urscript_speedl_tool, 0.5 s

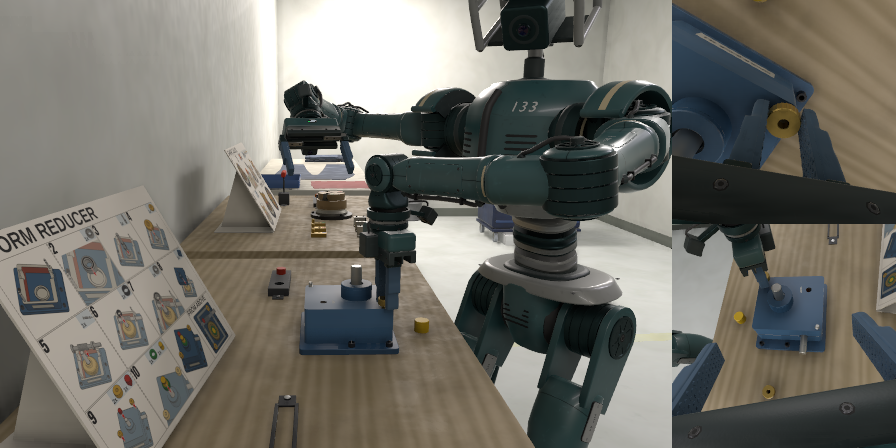R -29 112 1126, 22 65 -73, -96 0 -29, 110. L 87 307 909, 1 100 1, 33 0 -94, 27. Base. Camera 392, 0 20 98, 100 -1 0

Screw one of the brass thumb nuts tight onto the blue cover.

speedl(in_tool([0.000, 0.000, 0.000, 0.00, 0.00, 0.00]), a=5) # right
rq_move(0) # right
speedl(in_tool([0.002, 0.000, 0.000, 0.00, -0.01, 1.36]), a=5) # left
rq_move(255) # left
set_base([0.000, 0.000, 0.000])
